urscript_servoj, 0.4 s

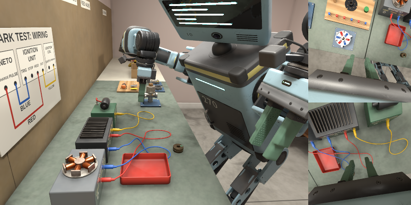R joints 140 29 -84 116 -76 97 -71, 424 -91 181, 9 -3 -100, -35 -94 0, 32. L joints 157 85 -86 120 108 -104 20, 393 407 256, 28 -10 -96, -34 -94 0, 32. Torso joints 322. Base. Camera 691 591 436, -40 -85 -35, -91 42 4
servoj([2.4375, 0.5100, -1.4695, 2.0222, -1.3203, 1.7002, -1.2465]) # right
rq_move(182) # right
servoj([2.7397, 1.4845, -1.5041, 2.1002, 1.8770, -1.8231, 0.3426]) # left
rq_move(182) # left
set_torso([0.322])
set_base([0.000, 0.000, 0.0000])

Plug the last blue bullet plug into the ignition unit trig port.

halt
